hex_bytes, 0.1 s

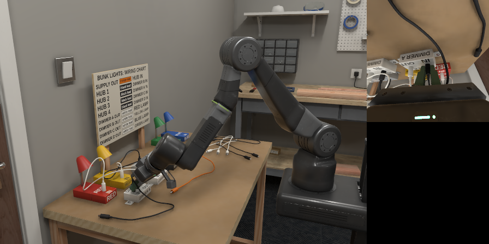R -170 515 1016, -55 76 36, -54 1 -84, 12. Base. Camera 567, 0 27 96, 100 1 0

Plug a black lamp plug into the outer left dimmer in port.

800800800800800800C10800800800
